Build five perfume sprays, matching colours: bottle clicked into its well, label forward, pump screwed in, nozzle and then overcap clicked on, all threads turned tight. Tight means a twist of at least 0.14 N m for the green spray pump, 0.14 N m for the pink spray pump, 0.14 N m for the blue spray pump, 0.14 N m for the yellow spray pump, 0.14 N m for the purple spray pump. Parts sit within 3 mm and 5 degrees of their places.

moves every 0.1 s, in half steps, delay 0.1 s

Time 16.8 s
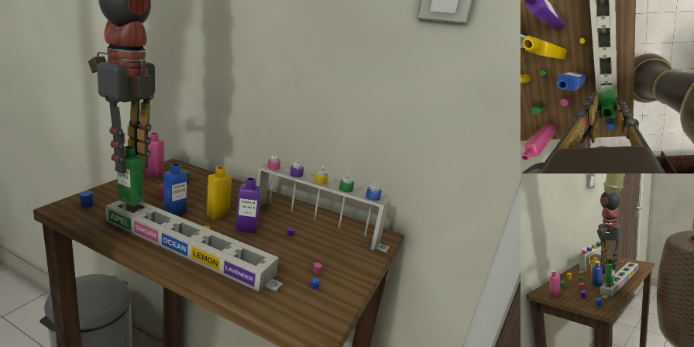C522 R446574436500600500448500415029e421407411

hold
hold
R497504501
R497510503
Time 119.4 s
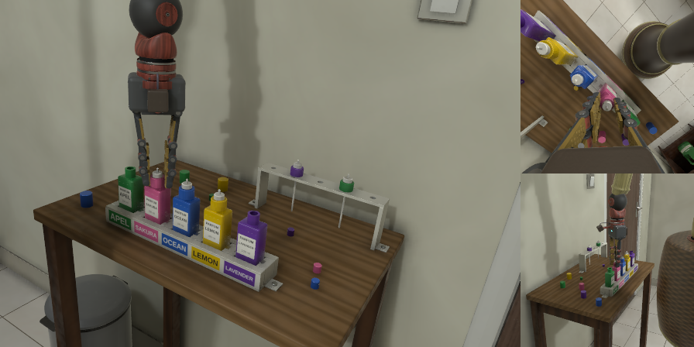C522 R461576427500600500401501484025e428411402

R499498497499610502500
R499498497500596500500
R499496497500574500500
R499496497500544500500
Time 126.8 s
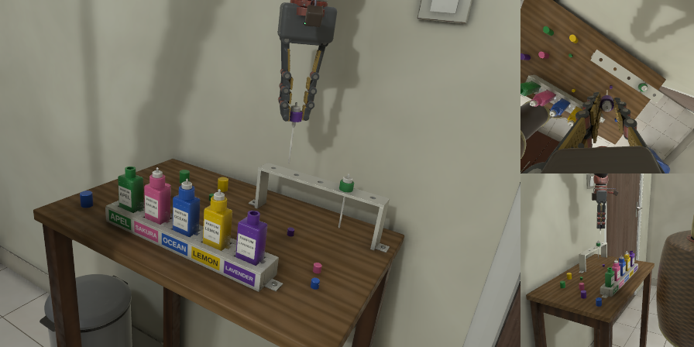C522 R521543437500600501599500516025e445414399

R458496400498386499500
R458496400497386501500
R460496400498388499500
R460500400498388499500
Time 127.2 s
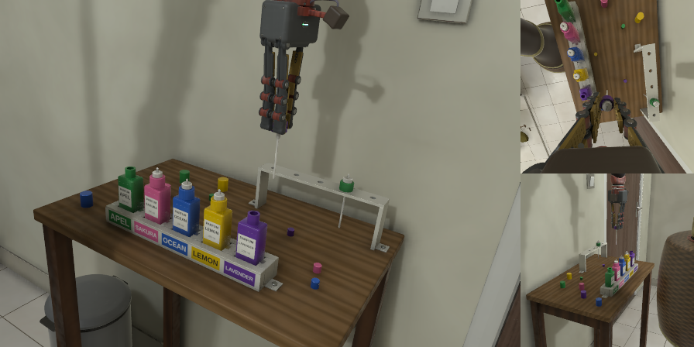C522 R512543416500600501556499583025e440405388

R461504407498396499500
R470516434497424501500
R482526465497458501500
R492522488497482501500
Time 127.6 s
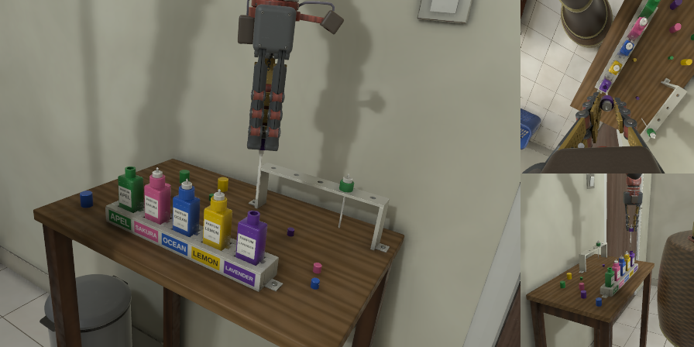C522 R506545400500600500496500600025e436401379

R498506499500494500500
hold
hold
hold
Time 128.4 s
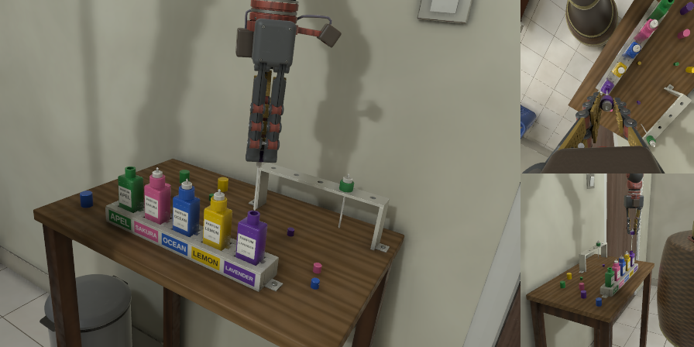C522 R505550399500600500491500600025e438403379

R496590500
R494590500501504498500
R496570500501514498500
R496544499499548497500
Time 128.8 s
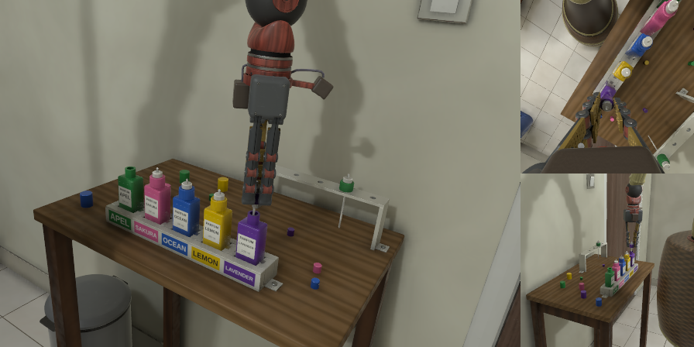C522 R506568400500600500493500600025e446413382

R496524499499582497500
R497512501500602500500
R497518501500608500500
R498518499499610502500
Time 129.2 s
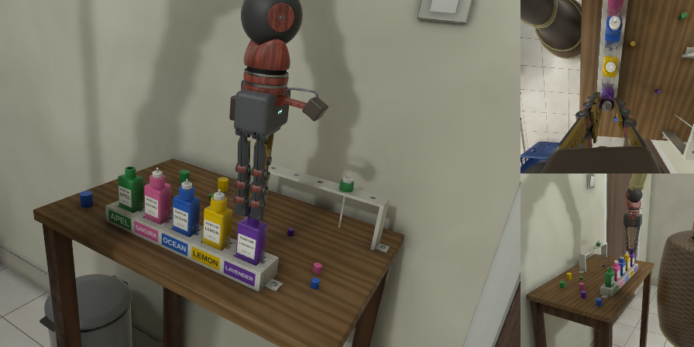C522 R505572400500600501550499587025e449417383

R498510499499610502500
R496500499500612500500
R496500499498612499500
R496500499500610500500
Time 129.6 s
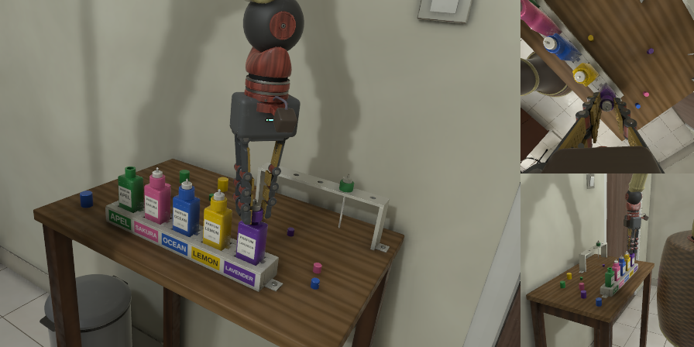C522 R506575400500600500597500525025e450419383

R497498497500610500500
R497498497500612500500
R496498499500612500500
R496498499500610500500
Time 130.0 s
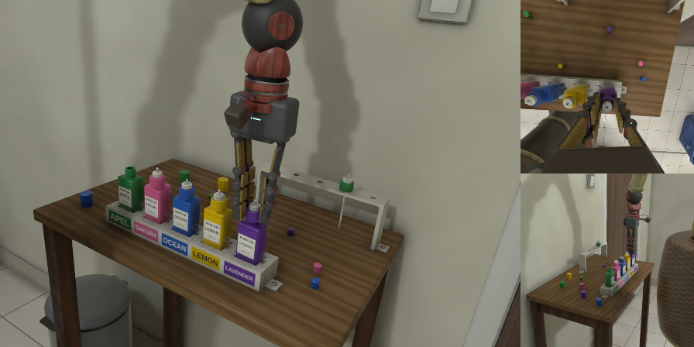C522 R506575399500600500585500448025e450419383

R496498499500610500500
R496498499500612500500
R496496499500612500500
R496496499500610500500
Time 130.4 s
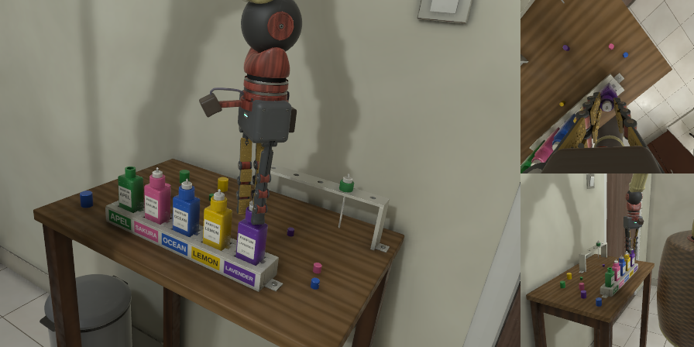C522 R506575399500600500522500403025e450419383

R496496499500610500500
R496496499500612500500
R496496499500612500500
R496496499500610500500
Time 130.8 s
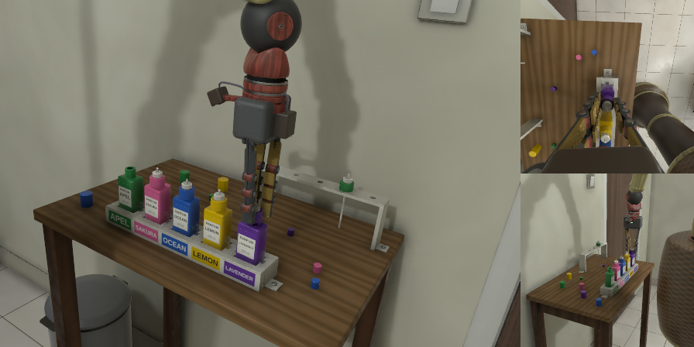C522 R505575399500600501446501416025e450418383

R496496499499610502500
R496496500499610502500
R496498500498610499500
R496500500498612499500
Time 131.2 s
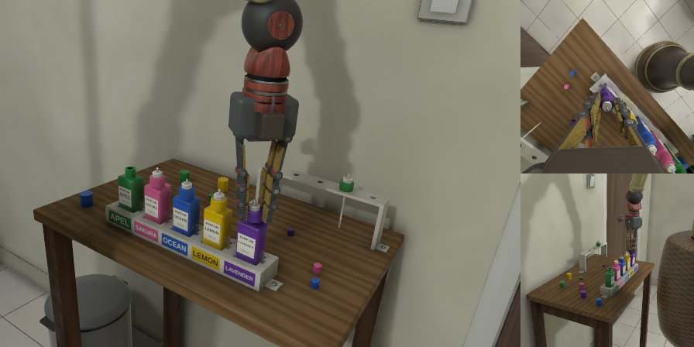C522 R505575399500600501402500480025e450418383

R497500501500612500500
R497500501500610500500
R497498501500606500511
R496498500500592500500
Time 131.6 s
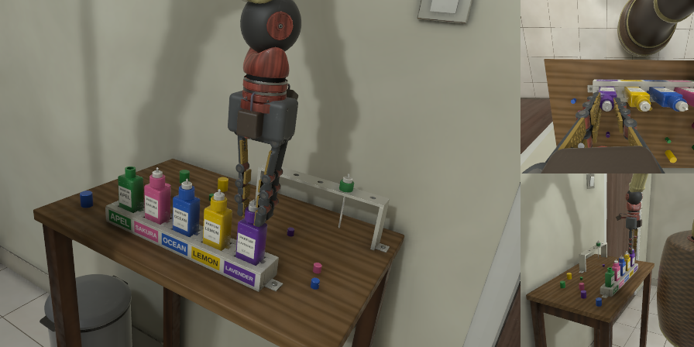C522 R505575399500600500417500556025e450418383

R496498499500572500500
R498498499500542500500
hold
hold
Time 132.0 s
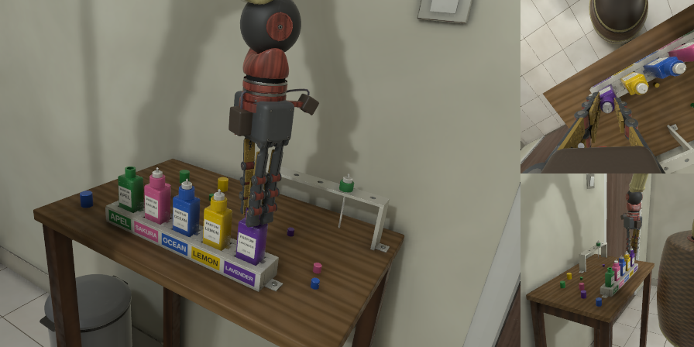C522 R505575399500600501449500586031e450418383

R497496501
hold
hold
hold
hold
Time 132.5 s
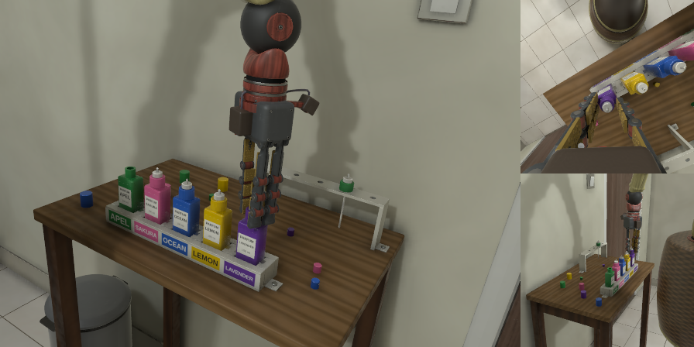C522 R505575399500600500448500586036e450419383

hold
R498496499500474500500
R498496499500444500500
R498496499500416500500
R496496499500398500500
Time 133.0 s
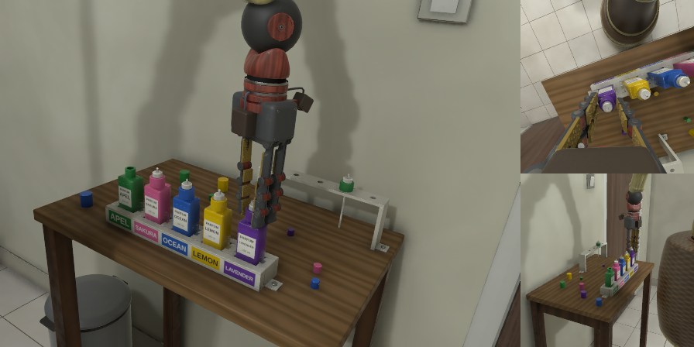C522 R505575399500600500428500569036e450419383

R496496499500390500500
R498496499501388498500
R497498501501388498500
R496498500500388500500
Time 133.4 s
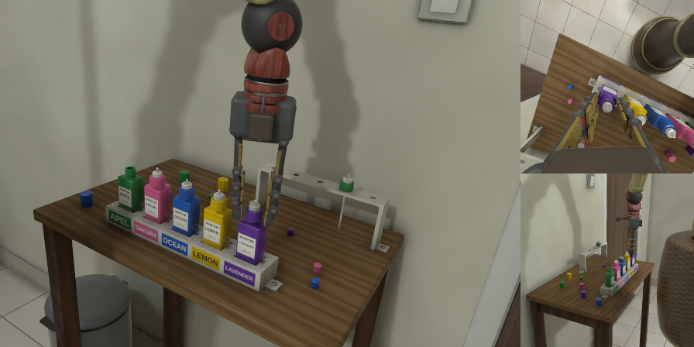C522 R506575399500600500400500498036e450419383

R496496500500388500500
R498496499500388500500
R498496499500388500500
R498496499500388500500
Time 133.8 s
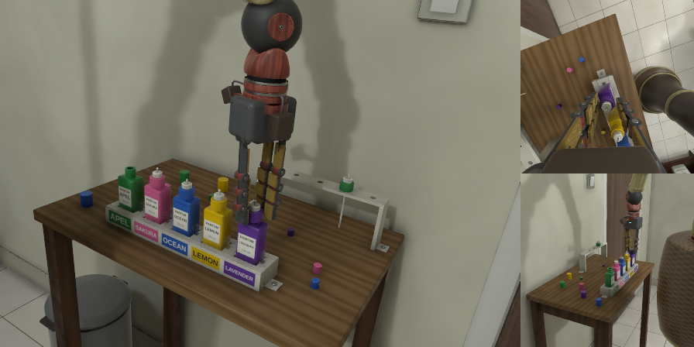C522 R505575399500600500433500426036e450419383

R497496501501388498500
R497496501501386498500
R496496500500386500500
R498496499500388500500
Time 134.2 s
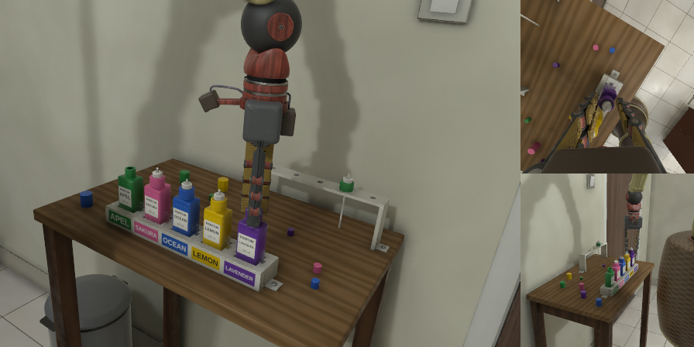C522 R505575399500600500508500400036e450419383

R498498499500388500500
R498496499501388498500
R496496500501388498500
R496496500500392500479
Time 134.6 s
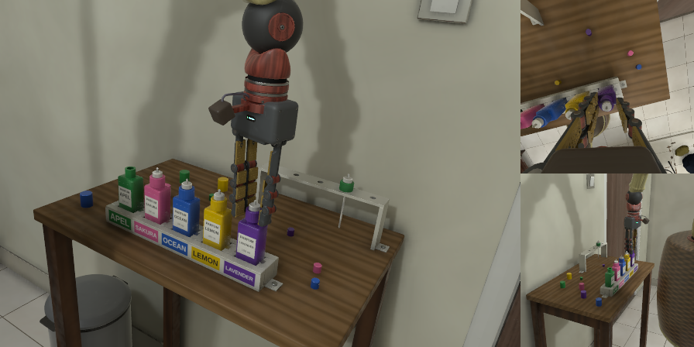C522 R506575399500600501578500437036e450419383

R496496500498406499500
R498496499501426498500
R498496499500458500500
R498496499500490500500
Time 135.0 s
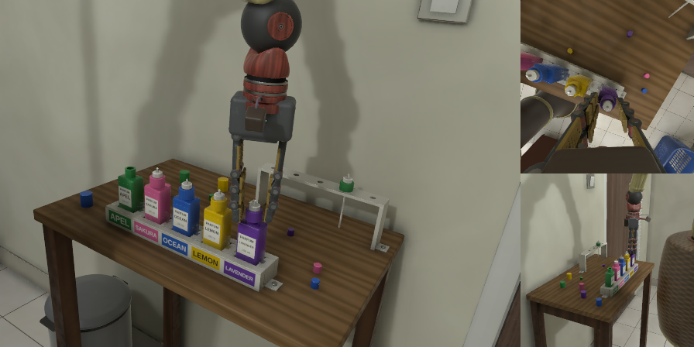C522 R505575399500600500600500493034e450419383

R497496501500524500500
R496498500500554500500
R496498500500584500500
R498498499500602500500
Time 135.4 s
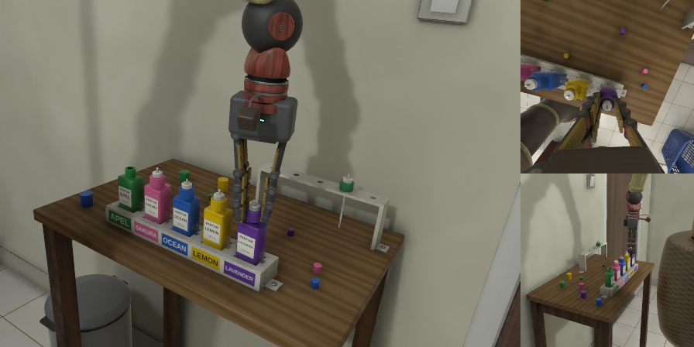C522 R505575399500600500595500470025e450419383

R498498499500610500500
R498498499500612500500
R497498501500612500500
R497498501500612500500
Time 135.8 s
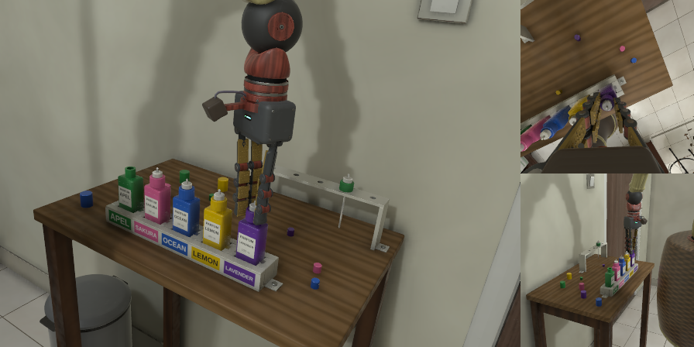C522 R505575399500600500546500411025e450419383

R498498499500612500500
R498498499500614500500
R498498499500614500500
R498498499498612499500
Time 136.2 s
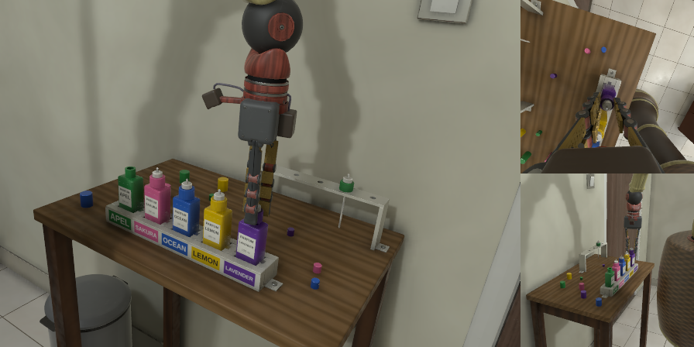C522 R505575399500600501467500406025e450419383

R496498499498612499500
R496498499498612499500
R496498499500612500500
R496498499500612500500
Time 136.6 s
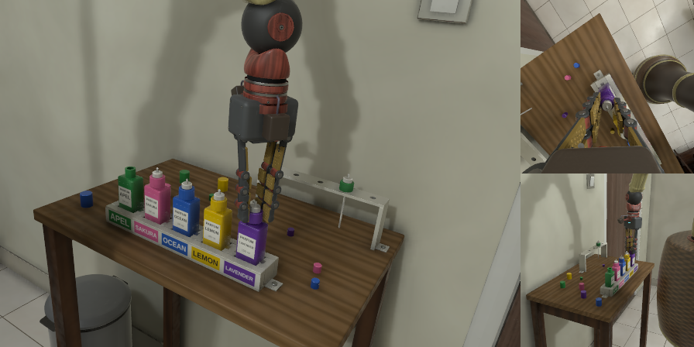C522 R505575399500600501409500459025e450419383

R496498499498612499500
R496500499497612501500
R496500499499612502500
R496500499500610500511
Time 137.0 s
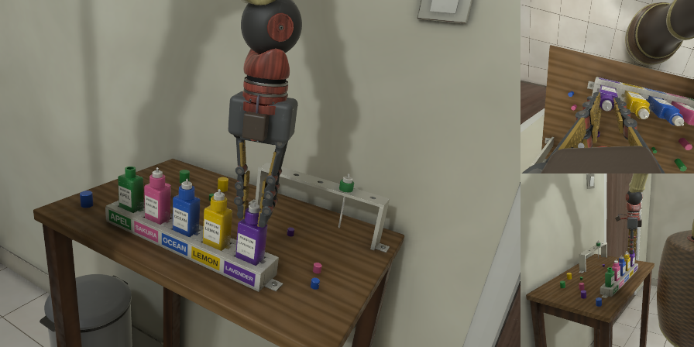C522 R506575399500600500407500537025e450419383

R496498499498594499500
R496498500498574499500
R497498501500542500500
R497498501500516500500
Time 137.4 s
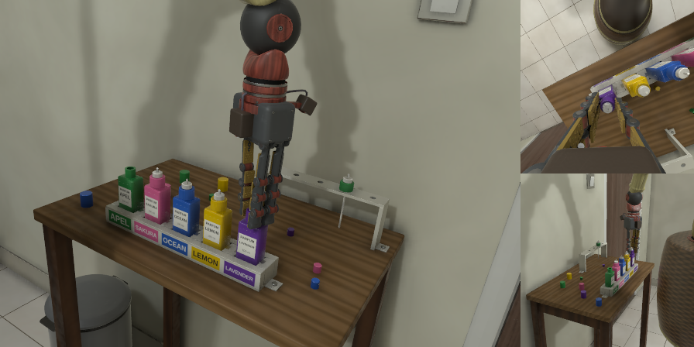C522 R505576399500600500446500584034e450419383

R498496499
hold
hold
hold
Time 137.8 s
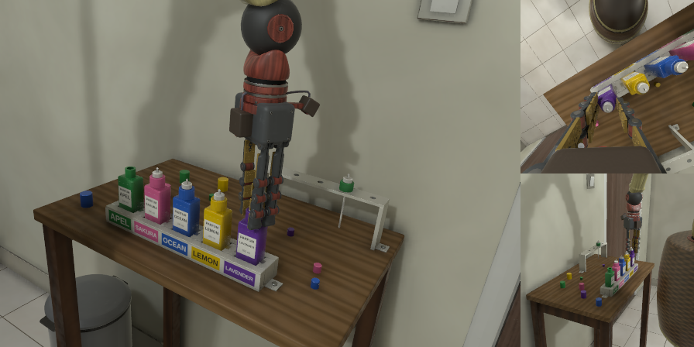C522 R505576399500600500449500586036e450419383

hold
hold
R497496501
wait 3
R497496501500472500500
R497498501500444500500
R497498501500416500500
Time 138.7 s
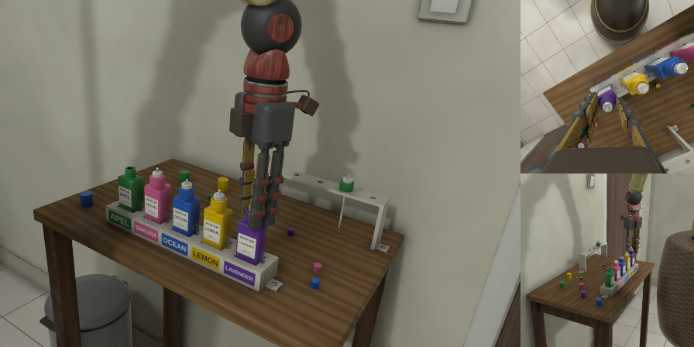C522 R505575399500600500443500582036e450419383

R496496500500398500500
R496496500500390500500
R496496499501388498500
R498496499501388498500
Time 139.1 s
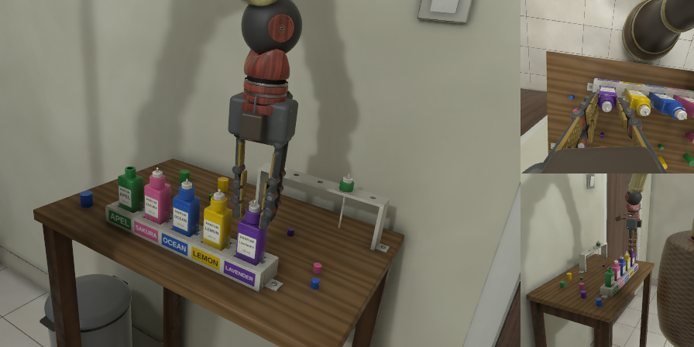C522 R505576400500600500404500527036e450419383

R498496499500388500500
R497496501500388500500
R497496501500388500500
R496496499500388500500
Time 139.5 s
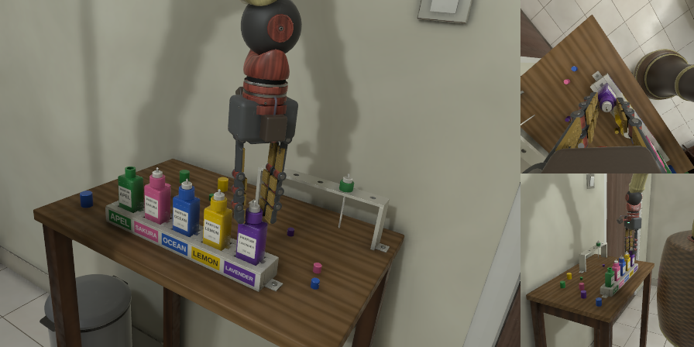C522 R505576399500600500414500449036e450419383

R496496499500388500500
R496496499500388500500
R497496501500388500500
R497496501501388498500
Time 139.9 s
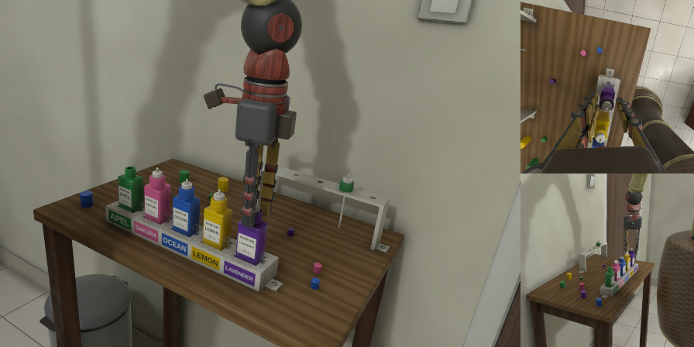C522 R505575399500600500477500403036e450419383

R497498501501386498500
R496498499500386500500
R498496499500388500500
R498496499500388500500
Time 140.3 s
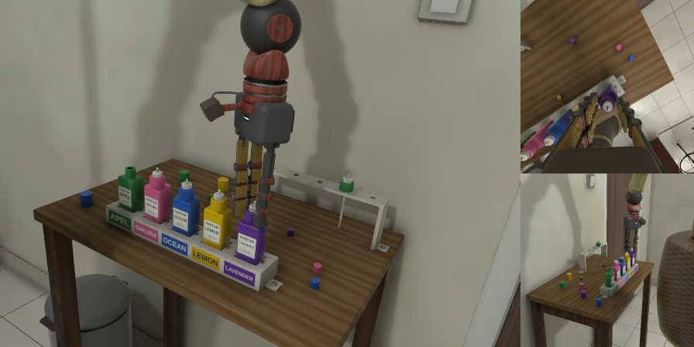C522 R505576399500600500555500417036e450419383

R498496499501392498479
R497496501501406498500
R496496500500428500500
R496496500498458499500
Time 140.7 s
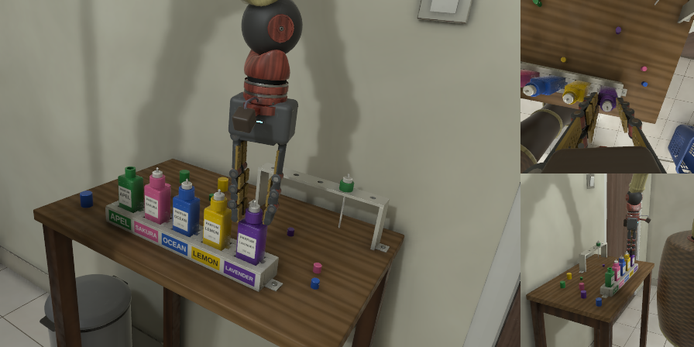C522 R506575399500600501597500477036e450419383

R498496499500488500500
R498496499500524500500
R498498499500554500500
R496498500500584500500
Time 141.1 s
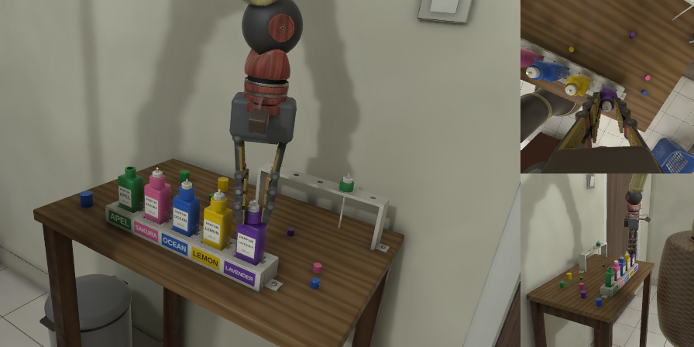C522 R505575399500600500599500489026e450419383

R496498500500602500500
R496498500500610500500
R497498501500612500500
R498498499500612500500
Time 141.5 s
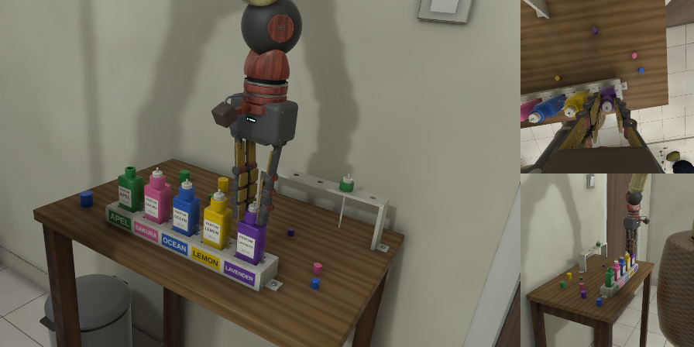C522 R505576399500600500570500429025e450419383

R498498499500612500500
R496498499500614500500
R496498500500614500500
R496498500500612500500
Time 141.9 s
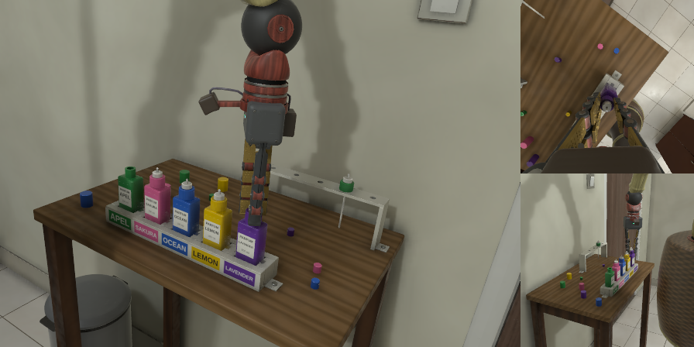C522 R505576399500600500497501400025e450419383

R498498499500612500500
R498498499500612500500
R498498499499612502500
R496498500499612502500
